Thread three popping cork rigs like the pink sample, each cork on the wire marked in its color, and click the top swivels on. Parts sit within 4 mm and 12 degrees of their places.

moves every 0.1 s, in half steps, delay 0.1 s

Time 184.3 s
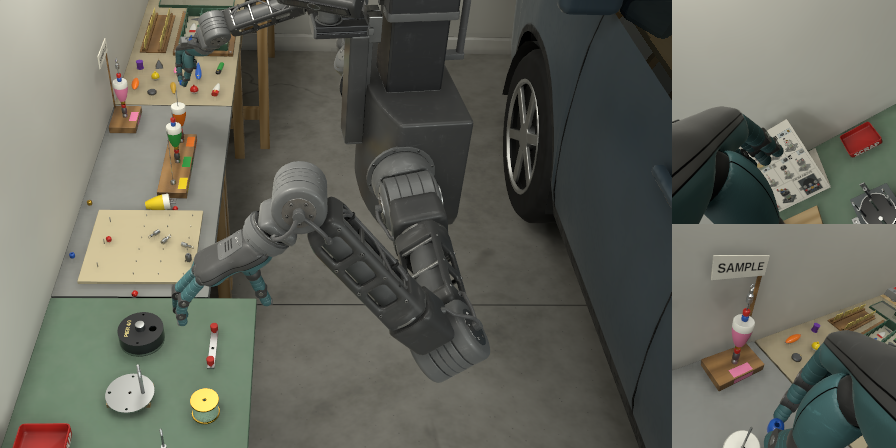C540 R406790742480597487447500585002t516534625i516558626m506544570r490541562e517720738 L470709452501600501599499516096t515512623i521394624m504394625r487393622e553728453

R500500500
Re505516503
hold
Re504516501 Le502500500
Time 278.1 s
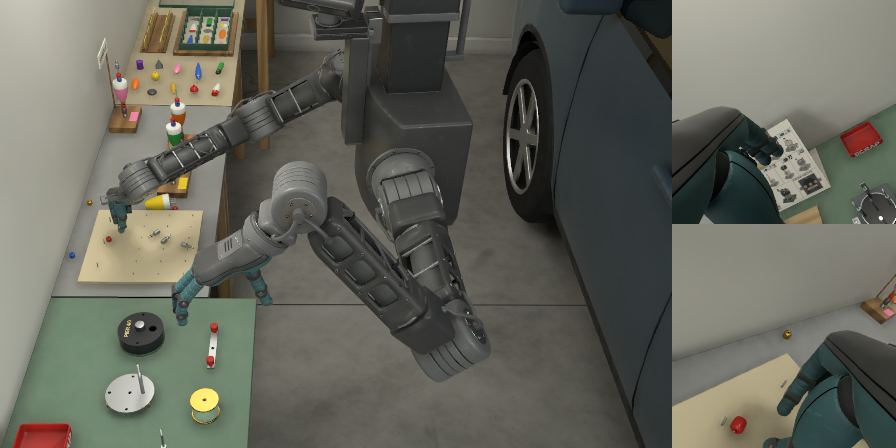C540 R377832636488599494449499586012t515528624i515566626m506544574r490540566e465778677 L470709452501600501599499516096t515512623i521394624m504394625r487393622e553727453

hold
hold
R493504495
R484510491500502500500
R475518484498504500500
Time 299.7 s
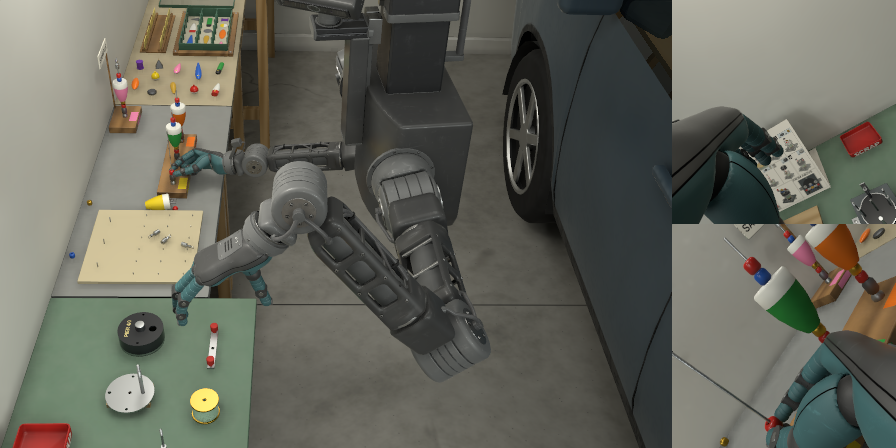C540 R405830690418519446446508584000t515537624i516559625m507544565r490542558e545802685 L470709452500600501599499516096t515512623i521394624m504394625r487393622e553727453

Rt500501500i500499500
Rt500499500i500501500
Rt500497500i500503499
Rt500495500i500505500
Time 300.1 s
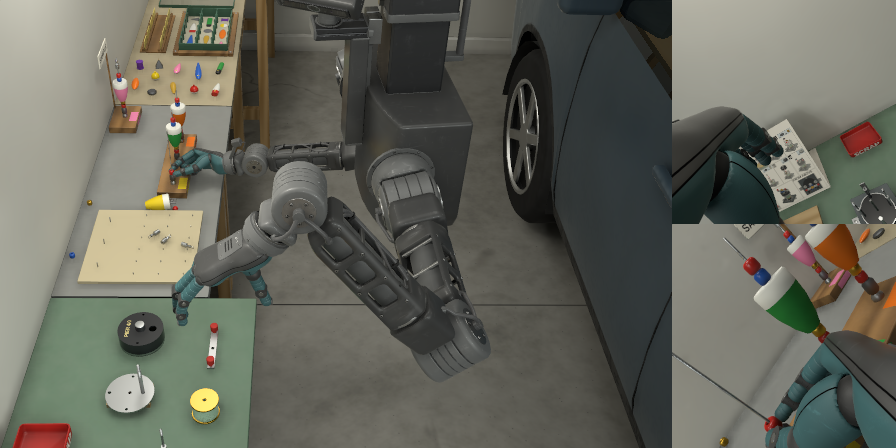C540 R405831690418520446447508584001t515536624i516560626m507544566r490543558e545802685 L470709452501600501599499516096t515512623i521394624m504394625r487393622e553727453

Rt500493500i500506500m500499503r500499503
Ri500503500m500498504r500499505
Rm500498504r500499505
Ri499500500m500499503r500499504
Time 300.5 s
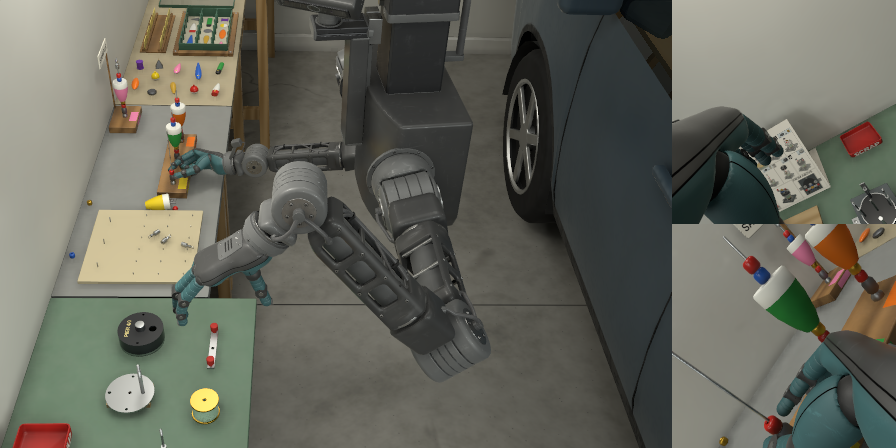C540 R405831690418520446446508584010t515529624i516565625m507542569r490541562e545802685 L470709452501600501599499516096t515512623i521394624m504394625r487393622e553727453

Rr500499503
Rm500500502
hold
Rm499501502
R502500500
R505498503
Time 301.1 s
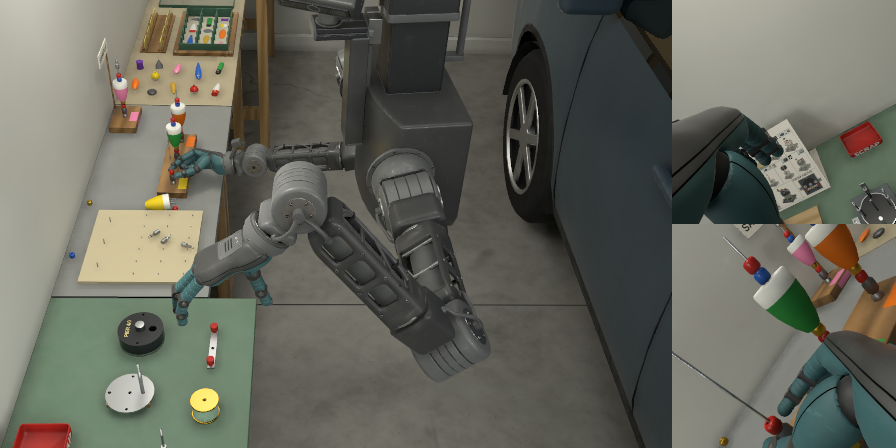C540 R405831690418520446447508584010t515529624i515566625m507542572r490540566e545802685 L470709452501600501599499516096t515512623i521394624m504394625r487393622e553727453

R511498506m500501501
R525492512m500501501
R534488508502500500500m500501501
R527480473507502493500m500501501
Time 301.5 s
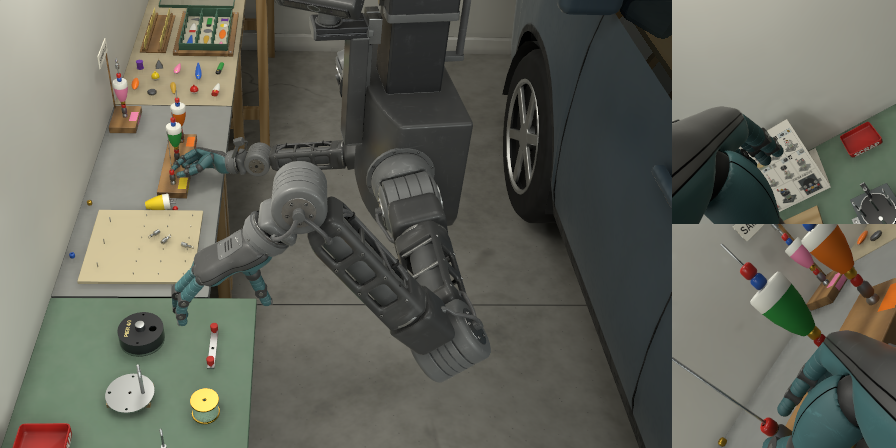C540 R407830691418520446447508584011t515528624i515566625m506543573r490540566e547801686 L470709451500600501599499516096t515512623i521394624m504394625r487393622e553727453

R510476431509504484500e516524399
R479474408512506479500e481536367
R453478409514506477500e448534375
R427476422514506477500e423528413
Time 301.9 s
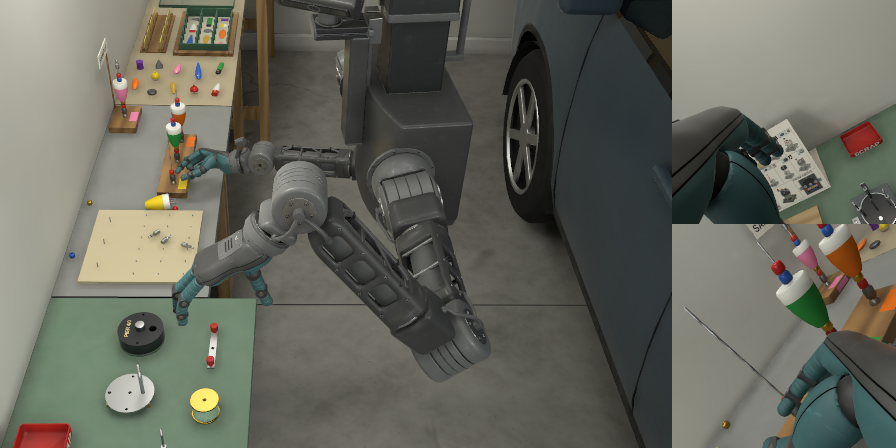C540 R410826681419531450449507586011t515528624i515566625m506543574r490540566e550804669 L471709451501600501599499516096t515512623i521394624m504394625r487393622e553727453

R413476437516506477500e407520458
R404478455516506479500e392514502
R399482472516506479500e384506534
R395496493516506477500e377494559
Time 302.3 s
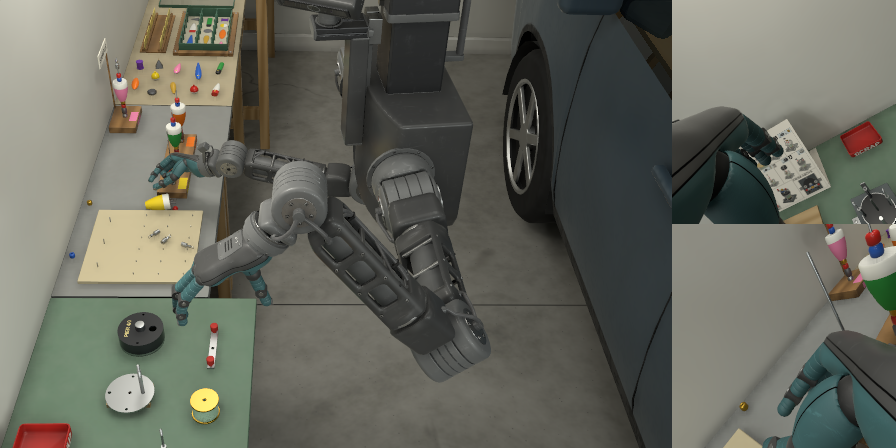C540 R393822667423548458455506589011t515528624i515566625m506544574r490540566e532809658 L470709451501600500599499516096t515512623i521394624m504394625r487393622e553727453

R396510511516506477500e373480574
R407528534516506477500e384470564
R419542546514506477500e399468535
R436546536511504482500e418472509
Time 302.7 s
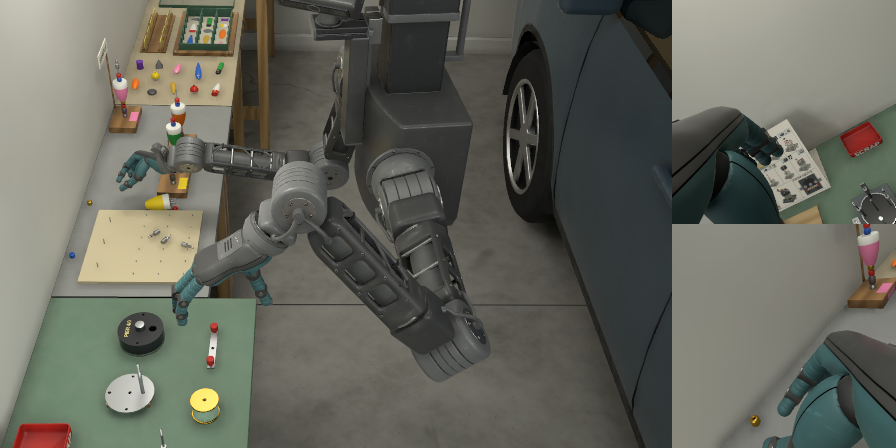C540 R372824669431565468459502591011t515528624i515566625m506544574r490540566e506805670 L470709452501600501599499516096t515512623i521394624m504394625r487393622e553727453

R451540521510504486500
R471532509506502491500
R484524503
R496514501502500498500
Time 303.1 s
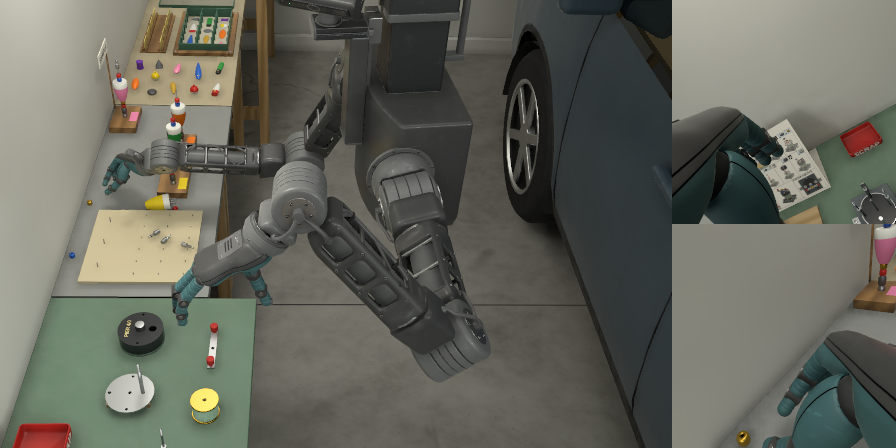C540 R361833675437574475462500593011t515528624i515566625m506544574r490540566e493801671 L470709451501600501599499516096t515512623i521394624m504394625r487393622e553727453

R500504500
hold
hold
R487504496
R474508491
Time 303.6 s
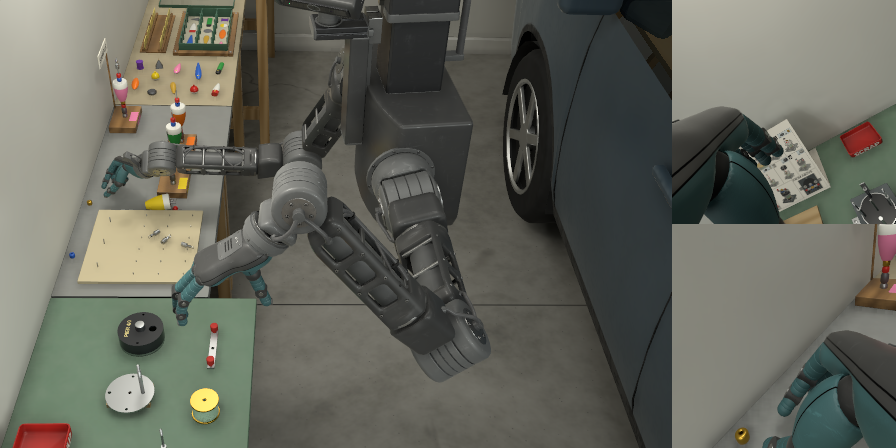C540 R361835675438575475462500593011t515528624i515566625m506544574r490540566e492800670 L470709452501600501599499516096t515512623i521394624m504394625r487393622e553727453

R456514484
R447518479e445472488
R461522485e453474499
R479524496500502500500e472482505
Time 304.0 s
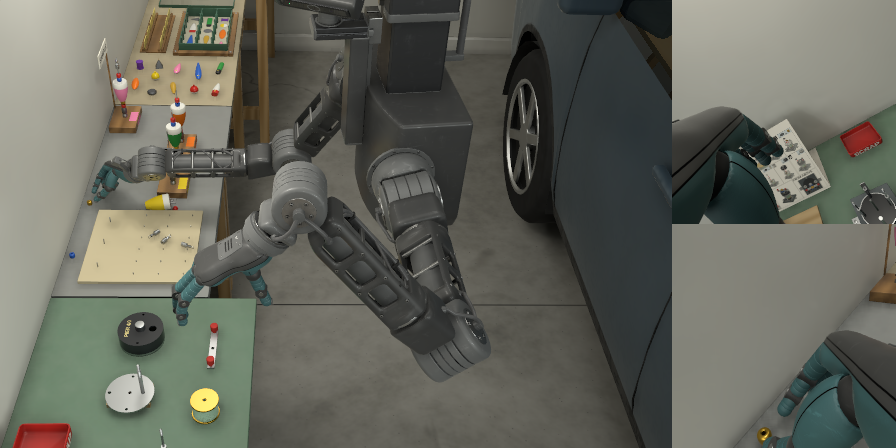C540 R353837672438574475462500593011t515528624i515566625m506544574r490540566e483796667 L470709451501600501599499516096t515512623i521394624m504394625r487393622e553727453

R496522499
R498514498
hold
hold
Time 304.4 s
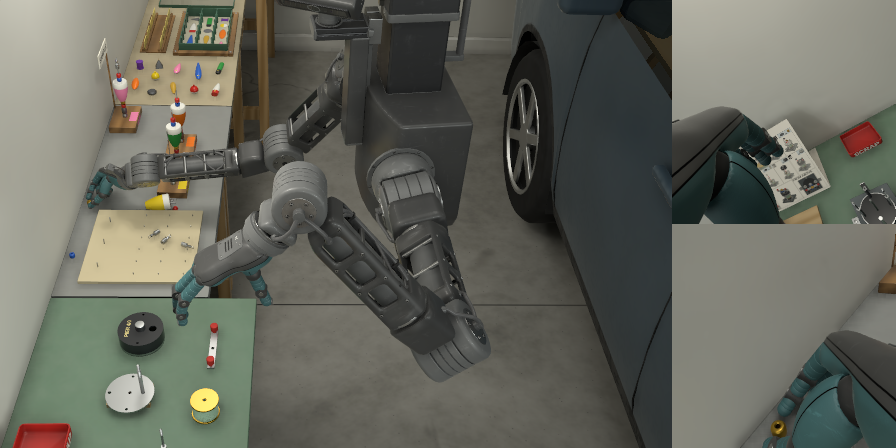C540 R350841671438575475463500593011t515528624i515566625m506544574r490540566e480794668 L470709452501600501599499516096t515512623i521394624m504394625r487393622e553727453

R502500500
hold
Rt500505500i501495500
hold
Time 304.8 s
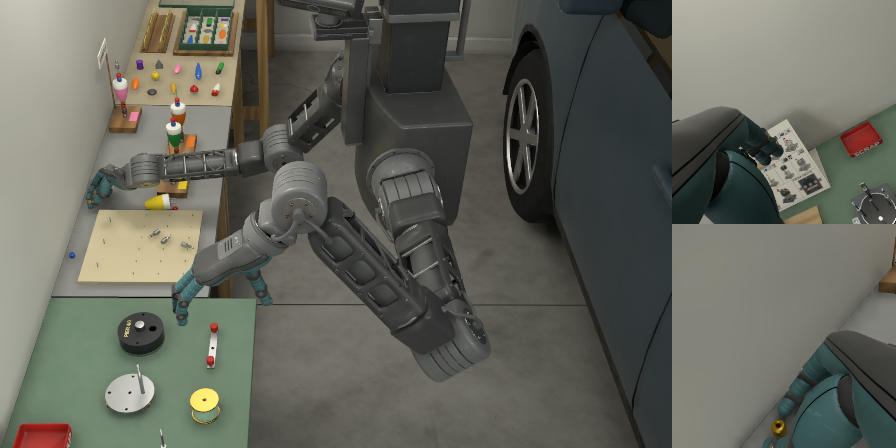C540 R350842671438574475463500593011t515528624i515566625m506544574r490540566e480794667 L470709452501600501599499516096t515512623i521394624m504394625r487393622e553727453

R500502500t500505500i501495500
Rt500504500i500495500
Rt500504500i500495500
Rt499500500i500499500
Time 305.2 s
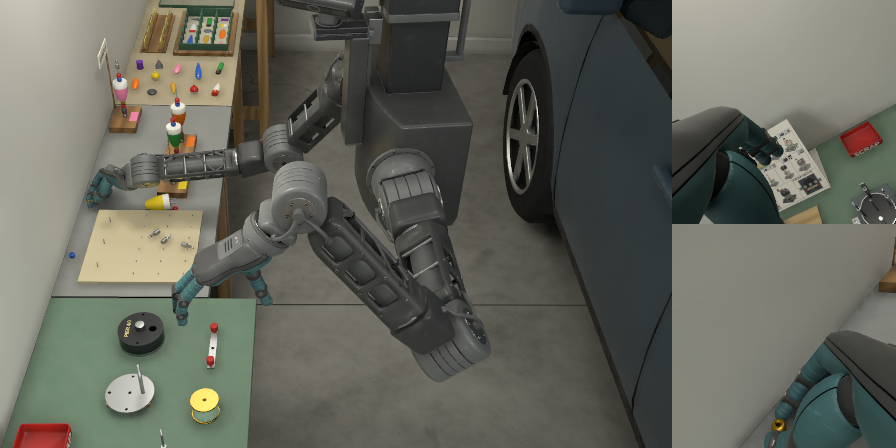C540 R350842671438574475463500593003t516534625i516560626m506544574r490540566e480794667 L470709452501600501599499516096t515512623i521394624m504394625r487393622e553727453

Rt500503499i501497499m500500499r500500499
Rm500500497r500500498
Rt499506499i500495499r500500497
Rt499505499m500500497
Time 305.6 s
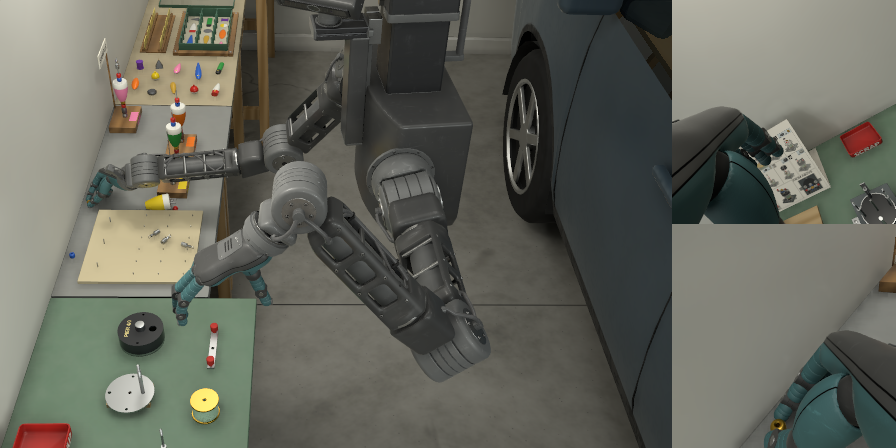C540 R350842671438574475463500593003t516534625i516559626m506544573r490540565e480794667 L470709452500600501599499516096t515512623i521394624m504394625r487393622e553727453

Rm500500498r500501498
Rm500500498
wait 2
R498494502
R498484502
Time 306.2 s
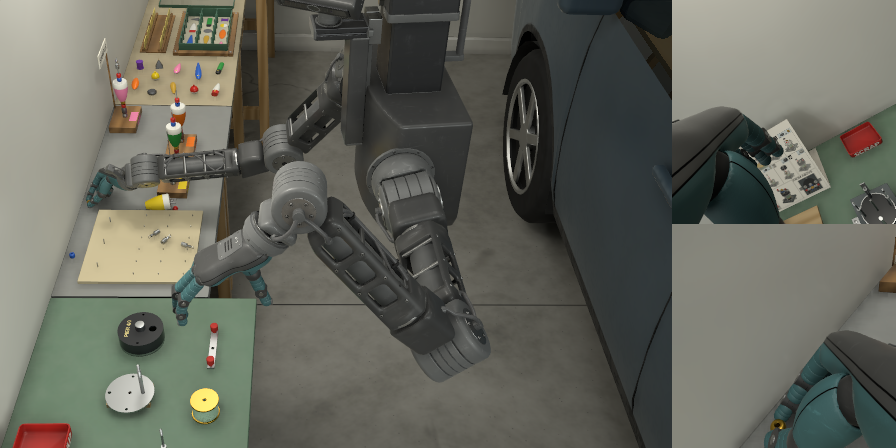C540 R350842671438574475463500593002t516534625i516558626m506544569r490541562e480794667 L470709452500600501599499516096t515512623i521394624m504394625r487393622e553727453

R499464506
R505448513500498500500
R515426528
R530412539500496500500
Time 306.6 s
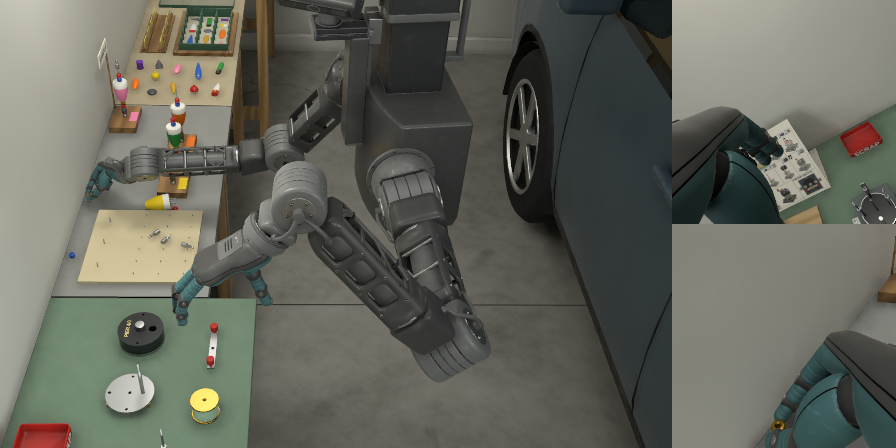C540 R350835672438574475463500593002t515534625i516559626m506544569r490541562e481794669 L470709451500600501599499516096t515512623i521394624m504394625r487393622e553727453

R545408545500492500500e544510559
R557416546500492500500e551508566
R569422544500494500500
R575428543498494500500
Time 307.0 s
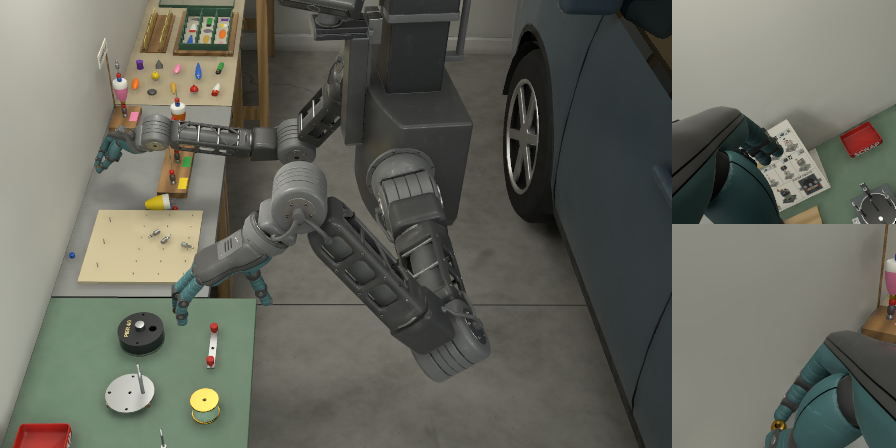C540 R359817681439575473459500591002t515534625i516559626m506544569r490541562e489797680 L470709452500600501599499516096t515512623i521394624m504394625r487393622e553727453

R581432540498494500500
R585434539500494500500
R586436537500494500500e567494555
R588438537500492500500
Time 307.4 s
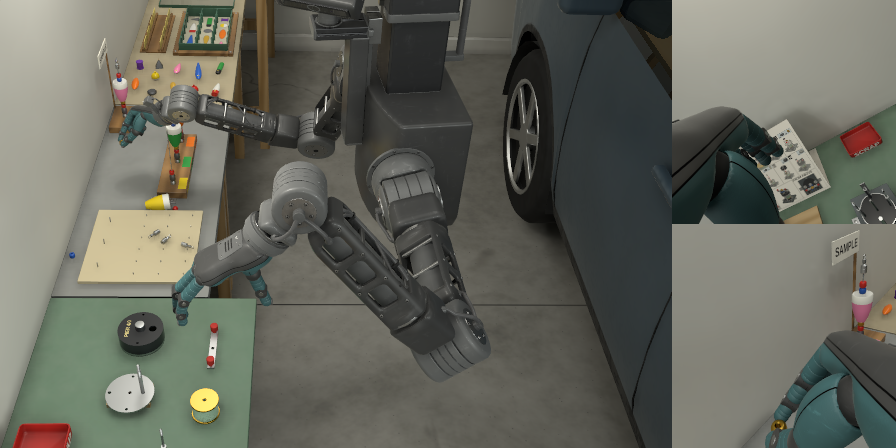C540 R376802690440574470455500589002t515534625i516559626m506544569r490541562e502798691 L470709452500600501599499516096t515512623i521394624m504394625r487393622e553727453

R590442534500492500500
R593448531500494500500
R600460524500494500500
R601474518500494498500
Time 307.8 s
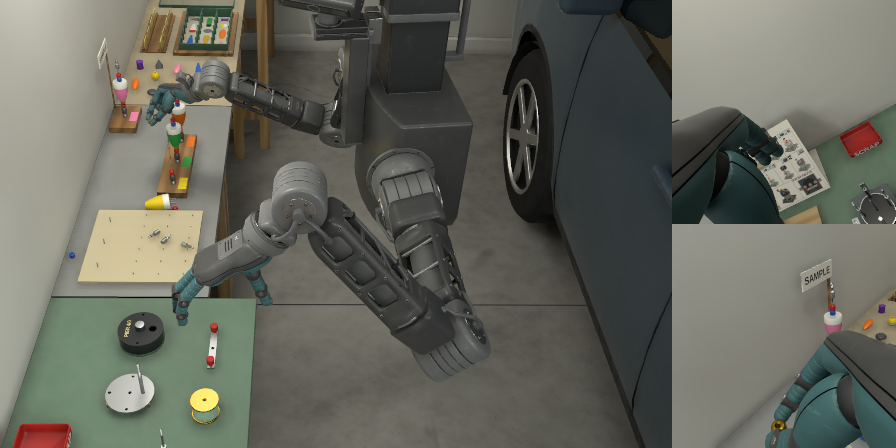C540 R395790696441574467451500587002t515534625i516559626m506544569r490541562e518796700 L470709452500600501599499516096t515512623i521394624m504394625r487393622e553727453

R580498501t502505499e579498500
R550514485500496500500
R516516479
R495508485
